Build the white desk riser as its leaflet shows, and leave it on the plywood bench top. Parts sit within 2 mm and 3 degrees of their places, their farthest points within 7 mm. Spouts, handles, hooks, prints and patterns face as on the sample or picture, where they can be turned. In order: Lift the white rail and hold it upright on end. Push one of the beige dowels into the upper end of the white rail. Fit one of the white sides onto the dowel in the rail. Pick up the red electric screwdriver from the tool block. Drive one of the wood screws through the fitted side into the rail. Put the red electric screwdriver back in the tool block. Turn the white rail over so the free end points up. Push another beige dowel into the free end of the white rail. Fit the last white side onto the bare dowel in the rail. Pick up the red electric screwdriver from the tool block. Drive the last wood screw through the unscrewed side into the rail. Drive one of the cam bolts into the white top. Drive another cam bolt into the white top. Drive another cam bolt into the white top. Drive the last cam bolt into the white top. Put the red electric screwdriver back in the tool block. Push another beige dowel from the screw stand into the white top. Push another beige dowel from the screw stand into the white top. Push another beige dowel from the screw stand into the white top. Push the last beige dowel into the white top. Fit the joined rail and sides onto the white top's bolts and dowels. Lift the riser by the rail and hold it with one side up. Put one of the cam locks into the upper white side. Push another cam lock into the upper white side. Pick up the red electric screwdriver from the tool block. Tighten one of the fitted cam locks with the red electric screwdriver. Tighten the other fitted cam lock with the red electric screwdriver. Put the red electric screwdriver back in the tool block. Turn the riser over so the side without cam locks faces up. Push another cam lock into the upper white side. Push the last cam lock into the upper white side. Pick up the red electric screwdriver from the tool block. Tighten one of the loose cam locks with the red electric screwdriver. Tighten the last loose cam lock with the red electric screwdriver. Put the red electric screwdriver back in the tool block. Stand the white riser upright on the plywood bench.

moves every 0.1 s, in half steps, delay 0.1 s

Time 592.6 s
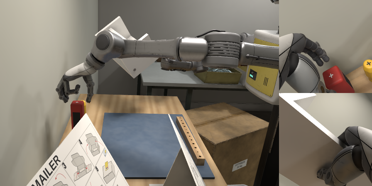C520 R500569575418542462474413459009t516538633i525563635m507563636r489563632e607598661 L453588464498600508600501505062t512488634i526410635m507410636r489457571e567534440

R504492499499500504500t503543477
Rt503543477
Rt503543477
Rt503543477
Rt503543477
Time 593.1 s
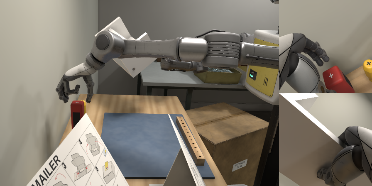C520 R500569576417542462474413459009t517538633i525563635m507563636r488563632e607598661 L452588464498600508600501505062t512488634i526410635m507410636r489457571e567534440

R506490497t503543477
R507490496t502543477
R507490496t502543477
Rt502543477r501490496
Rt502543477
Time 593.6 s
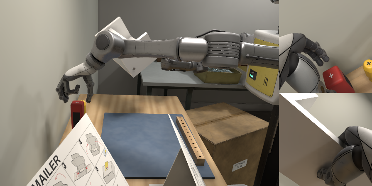C520 R500568575417542462474412459009t517538633i525563635m507563636r488563632e607598661 L452588464498600508600501505062t512488634i526410635m507410636r489457571e567534440

Rt502543477
Rt502543477
R507492502505498509500t502543477
R511492509517498520500t502543477
R514494517525498526500t502542477
R517494520529498527500t502542477r500490495
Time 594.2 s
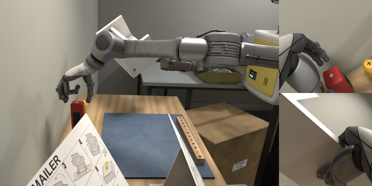C520 R501568577414538465483415449009t516538633i525563635m507563636r489563632e609599662 L452588464498600508600501505062t512488634i526410635m507410636r489457571e567534440

R517494520529496527500t502543477
R515494519529496527500t502543477
R514496517529496527500t502542477
R514496517529496527500t502542477
R514496517529498527500t502542477
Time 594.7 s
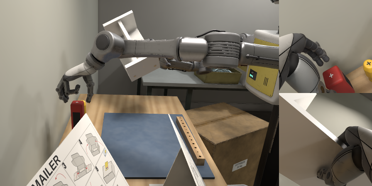C520 R504568583408526471503431427009t516537633i525563635m507563636r490564632e614601663 L452588464498600508600501505062t512488634i526410635m507410636r489457571e567534440

R514496520528498526500t502543477
R514494520526496527500t502543478i496475487
R514494520526494527500t502543477
R514496520526494527500t502543477
R511496520525494526500t502544477
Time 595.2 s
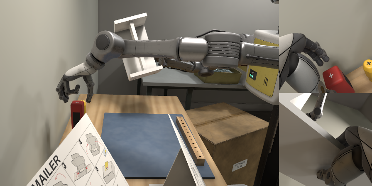C520 R506568589404511473520456412010t516536634i525561634m507563635r490565632e618604662 L452588464498600508600501505062t512488634i526410635m507410636r489457571e567534440

R512498519524492527500t502544477i496477488r499488494
R511500517524492527500t503545477
R510504516525494529500t503545476i496478489m499488494
R507510513525494529500t503545475r500489495
R507516510525492526500t503546475i497479490r500490496
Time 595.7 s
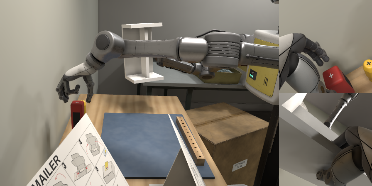C520 R508570593406494467533486407010t516535634i526560634m507562635r489564631e620608660 L453588464498600508600501505062t512488634i526410635m507410636r489457571e567534440

R505516509525492526500t503546475i496480490
R505516509525494526500t503546475
R505516509525494526500t503546475m499489495
R505516509524492524500t503547475i501479490r500490495
R505516509524492524500t503547475
